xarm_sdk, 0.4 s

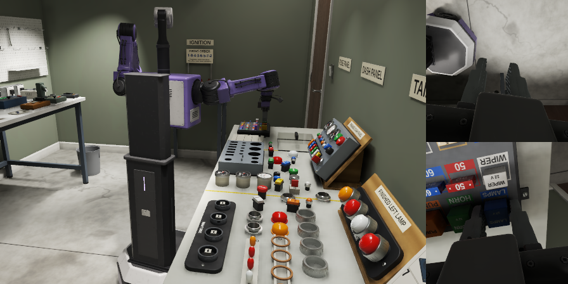R 541 -408 55, 0 0 -100, 98 20 0, 35. L 385 394 132, 0 0 -100, 100 0 0, 28. Base. Camera -1445 -836 520, 89 34 -29, 36 -93 1
right.set_servo_cartesian([540.6, -408.3, 55.5, 179.8, 0.1, 101.5])
right.set_gripper_position(315)
left.set_servo_cartesian([384.7, 393.9, 131.6, -180.0, -0.1, 90.0])
left.set_gripper_position(256)
base.move(0.0, 0.0, 0.0)

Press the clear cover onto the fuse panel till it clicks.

right.set_servo_cartesian([540.2, -409.2, 80.3, 179.7, 0.2, 101.5])
right.set_gripper_position(314)
left.set_servo_cartesian([384.3, 393.7, 131.0, -180.0, -0.1, 90.0])
base.move(-0.2, 0.0, 0.0)
